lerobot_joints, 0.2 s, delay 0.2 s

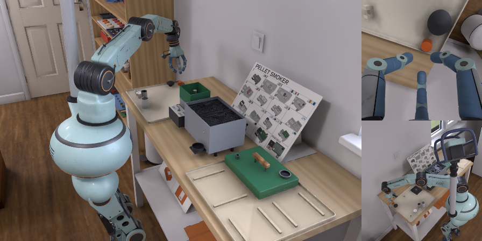R joints -42 65 40 -14 71 -29, 549 440 95, 14 -13 -98, 24 97 -9, 35, tips 0 -26 147, 22 13 146, -22 13 146. Torso joints 321. Base. Camera -185 -1200 786, 36 79 -50, 91 -41 -1
{"j1.pos": -42.5, "j2.pos": 65.2, "j3.pos": 39.9, "j4.pos": -14.4, "j5.pos": 71.4, "j6.pos": -29.3, "grip.pos": 25, "thumb_x.pos": 0.0, "thumb_y.pos": -25.6, "thumb_z.pos": 146.5, "index_x.pos": 22.4, "index_y.pos": 12.6, "index_z.pos": 146.3, "middle_x.pos": -22.0, "middle_y.pos": 12.7, "middle_z.pos": 146.2, "t1.pos": 320.8, "forward.pos": 0.0, "left.pos": 0.0, "turn_left.pos": 0.0}

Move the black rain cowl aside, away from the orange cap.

{"j1.pos": -42.5, "j2.pos": 61.4, "j3.pos": 47.0, "j4.pos": -11.2, "j5.pos": 67.8, "j6.pos": -34.5, "grip.pos": 43, "thumb_x.pos": 0.0, "thumb_y.pos": -38.6, "thumb_z.pos": 146.5, "index_x.pos": 33.4, "index_y.pos": 19.6, "index_z.pos": 146.3, "middle_x.pos": -34.0, "middle_y.pos": 19.6, "middle_z.pos": 146.2, "t1.pos": 320.8, "forward.pos": 0.1, "left.pos": 0.0, "turn_left.pos": 0.0}
